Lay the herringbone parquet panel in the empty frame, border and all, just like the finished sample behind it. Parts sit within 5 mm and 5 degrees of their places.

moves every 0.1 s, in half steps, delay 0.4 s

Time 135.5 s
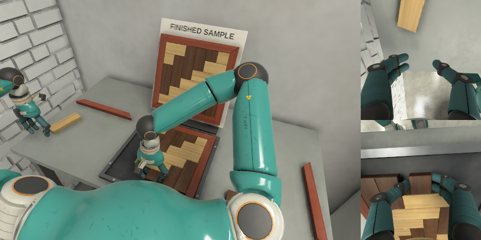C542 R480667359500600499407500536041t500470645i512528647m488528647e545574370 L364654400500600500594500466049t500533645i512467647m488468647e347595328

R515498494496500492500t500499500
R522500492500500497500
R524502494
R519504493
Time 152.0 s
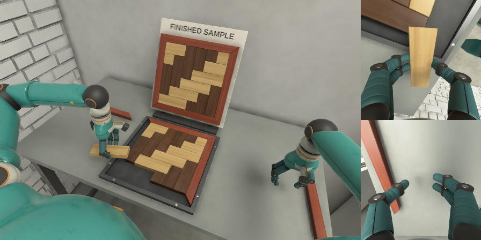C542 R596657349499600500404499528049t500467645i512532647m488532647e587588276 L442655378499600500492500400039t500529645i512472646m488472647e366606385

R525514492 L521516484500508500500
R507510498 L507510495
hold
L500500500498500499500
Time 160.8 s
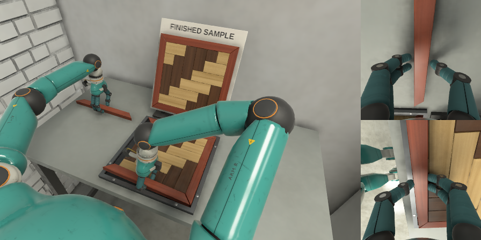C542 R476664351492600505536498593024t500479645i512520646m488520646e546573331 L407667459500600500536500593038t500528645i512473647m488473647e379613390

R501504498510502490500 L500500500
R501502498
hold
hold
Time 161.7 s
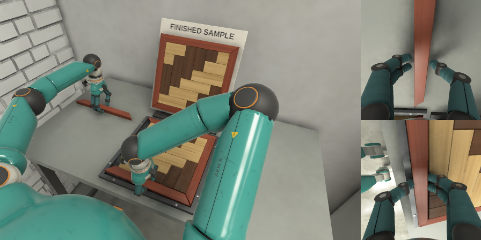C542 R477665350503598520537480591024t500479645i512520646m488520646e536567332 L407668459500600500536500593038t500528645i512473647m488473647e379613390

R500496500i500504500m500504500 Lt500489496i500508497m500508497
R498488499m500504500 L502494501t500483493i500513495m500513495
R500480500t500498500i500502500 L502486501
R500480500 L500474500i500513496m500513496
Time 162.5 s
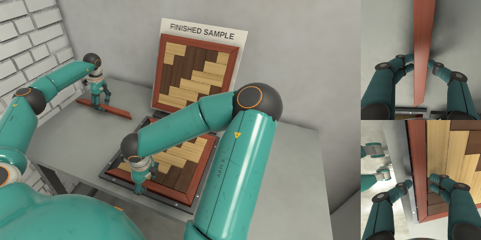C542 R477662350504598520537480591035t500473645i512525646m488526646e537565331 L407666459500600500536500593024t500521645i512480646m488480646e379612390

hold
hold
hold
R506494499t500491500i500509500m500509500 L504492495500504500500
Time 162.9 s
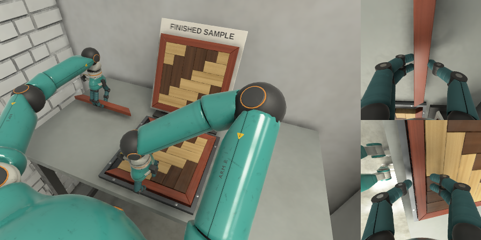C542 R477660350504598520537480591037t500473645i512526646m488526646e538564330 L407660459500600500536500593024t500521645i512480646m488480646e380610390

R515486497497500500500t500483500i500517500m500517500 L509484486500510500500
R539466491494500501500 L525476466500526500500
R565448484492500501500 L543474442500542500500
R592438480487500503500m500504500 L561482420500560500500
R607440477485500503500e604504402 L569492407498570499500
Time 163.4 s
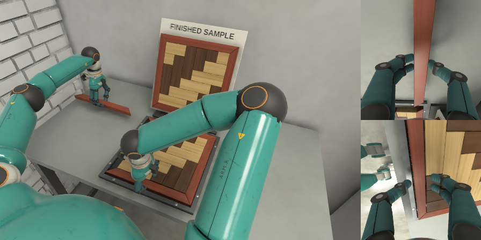C542 R478659350504598520536480591043t500469645i512529646m488530646e539564329 L408659458500600500538500593024t500521645i512480646m488480646e380609390

R614456475485502503500e596518400 L574498401498574499500
R615474473484502500500e583528405 L576498399498576499500
R617492472484500500500e574540411 L576500399497578500500
R611498475489500501500e561542413 L576500402497576500500
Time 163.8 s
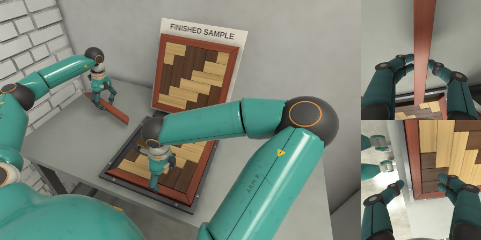C542 R493648347502599513537488592069t500456645i512542646m488543646e554563318 L418655445500600501567500574024t500521645i512480646m488480646e373607388

R599500478493500499500e547536422 L577500400498576499500
R578502481 L572498404498574499500
R549500488 L563500417498564499500
R526500493498500499500 L550504433498552499500e534500510
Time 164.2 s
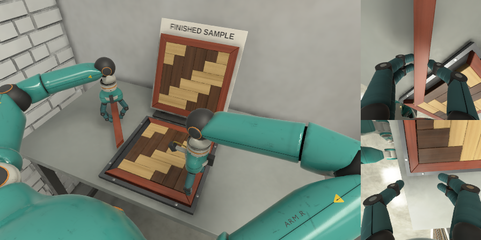C542 R517643341500600502537498593070t500456645i512543646m488543647e573569296 L435655424499600500596501526024t500521645i512480646m488480646e371607387

L533510457498534499500
L516514477498518499500
L505510491
hold
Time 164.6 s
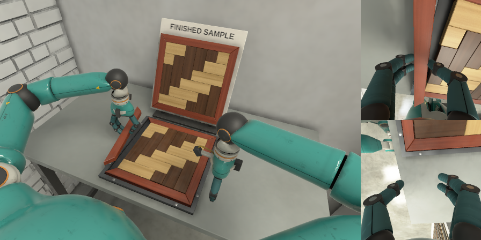C542 R532643337500600500537500593070t500456645i512543646m488543647e581576282 L451656403499600501596501473024t500521645i512480646m488480646e379608390

hold
hold
hold
L499508504496498502500
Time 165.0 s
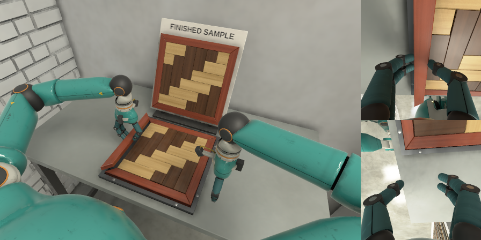C542 R532643337500600500537500593070t500456645i512543646m488543647e581576281 L453658400500600500594500465024t500521645i512480646m488480646e380609390

L498514506493498502500
L498516506493500502500
L499514504495500503500
L503512500495500503500
L506510499496502502500
L504508501494502501500
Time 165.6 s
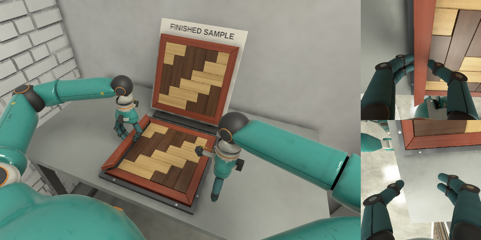C542 R532643337500600500537500593070t500456645i512543646m488543647e581576282 L453659401499600497594500466024t500521645i512480646m488480646e381610390

L502508504493500502500
L504506508495500503500
L504502511497500500500
L504502514498500496500
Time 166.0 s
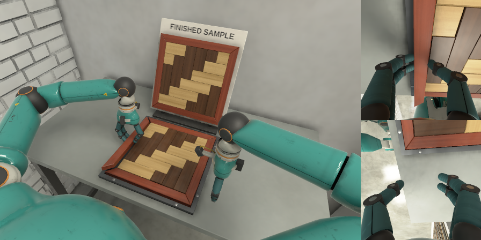C542 R532643337500600500537500593070t500456645i512543646m488543647e581576282 L453662401497600493594500465024t500521645i512480646m488480646e382612391

L501502514498500490500
L498504509498498483500
L495506509501496480500
L496506507501496477500
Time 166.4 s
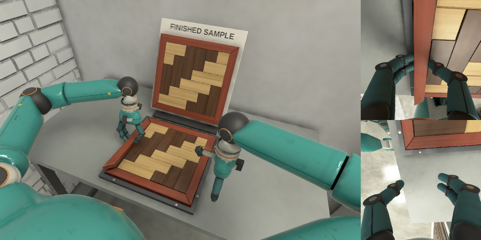C542 R532643337500600500537500593070t500456645i512543646m488543647e581576282 L454663403496599490594500465024t500521645i512480646m488480646e384613391

L499506507499496479500
L499504507500498487500
hold
L502502507501500498500
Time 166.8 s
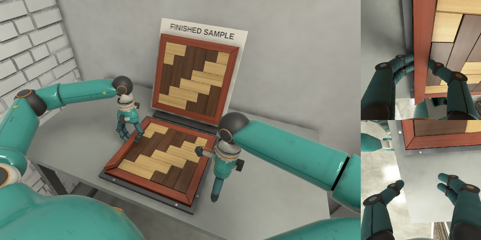C542 R532643337500600500537500593070t500456645i512543646m488543647e581576282 L453664404507599488593490466024t500521645i512480646m488480646e379614390

hold
Lt500489497i500510497m500510497
Lt500496499i500503499m500503499
Lt500501500i500499500m500499500
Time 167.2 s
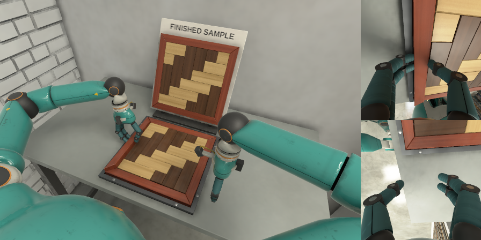C542 R532643337500600500537500593070t500456645i512543646m488543647e581576282 L453665404516598488592481467024t500521645i512480646m488480646e374616388

L502500507t500502500i500498500m500498500
Lt500503500i500497500m500497500
L502498501t500503500i500496500m500496500
R500500500 L500496500t500503500
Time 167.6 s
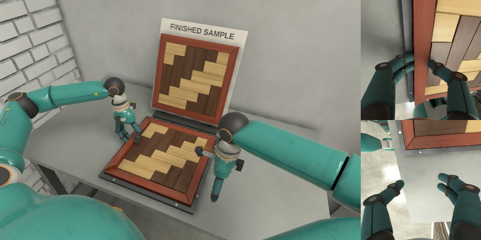C542 R532643337500600500537500593070t500456645i512543646m488543647e581576282 L453665404517598488592480467026t500522645i512480646m488480647e373616388

L500488500i500497500m500497500
L500480500m500498500
L500480500t500501500
L499484502
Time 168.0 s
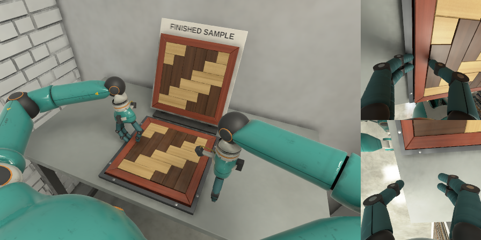C542 R532643337500600500537500593070t500456645i512543646m488543647e581576282 L454665405517598488592480467032t500525645i512476647m488476647e374616388

L499490502
L500496500
hold
hold
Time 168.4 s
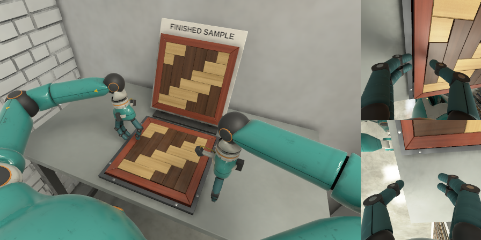C542 R532644337500600500537500593070t500456645i512543646m488543647e581576282 L454661405517598488592480467036t500527645i512474647m488474647e374614389

L496494502t500509500i500491500m500492500
L488486505502500501500t500517500i500483500m500483500
L470466511505500507500
L451450519507500511500
L433440528509500515500
L423440530510500516500
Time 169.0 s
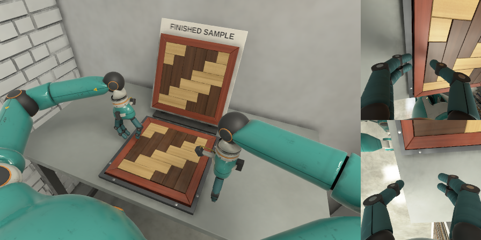C542 R532644337500600500537500593070t500456645i512543646m488543647e581576282 L453660405517598488592480467039t500528645i512473647m488473647e374613388

L427456528510500516500
L440476523509500515500
L462492515505500509500
L482498509
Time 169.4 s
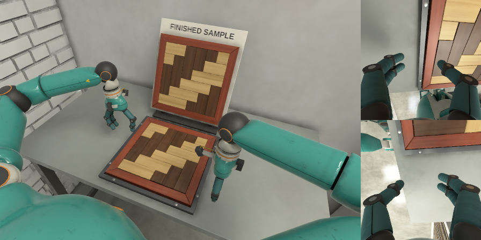C542 R532644337500600500537500593070t500456645i512543646m488543647e581576282 L441648409508599494594490466069t500544645i512458647m488457647e368606386

L495500503502500501500
hold
hold
hold
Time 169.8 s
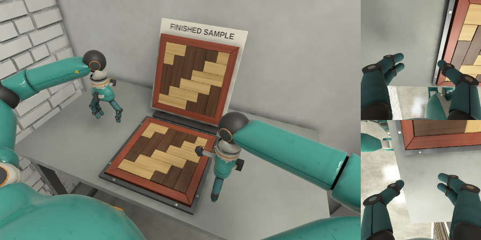C542 R532644337500600500537500593070t500456645i512543646m488543647e581576282 L430644413501600499594499466070t500544645i512457647m488457647e365603384

hold
hold
hold
hold
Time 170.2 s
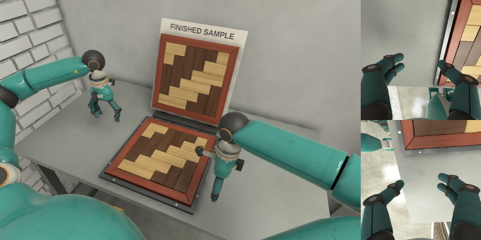C542 R532644337500600500537500593070t500456645i512543646m488543647e581576282 L429643414500600500594500466070t500544645i512457647m488457647e364603384

hold
hold
hold
hold
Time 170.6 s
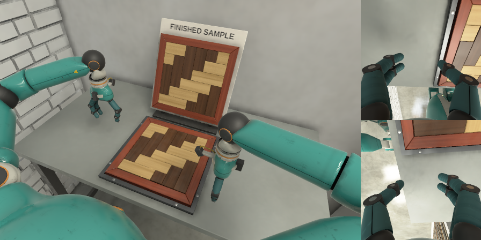C542 R532644337500600500537500593070t500456645i512543646m488543647e581576282 L429643414500600500594500466070t500544645i512457647m488457647e364603384

hold
hold
hold
hold
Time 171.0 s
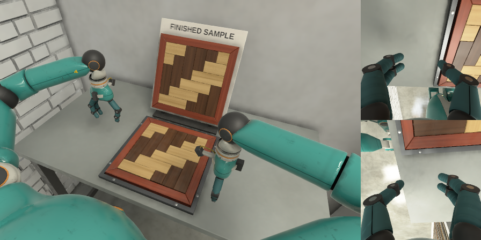C542 R532644337500600500537500593070t500456645i512543646m488543647e581576282 L429643414500600500594500466070t500544645i512457647m488457647e364603384

done
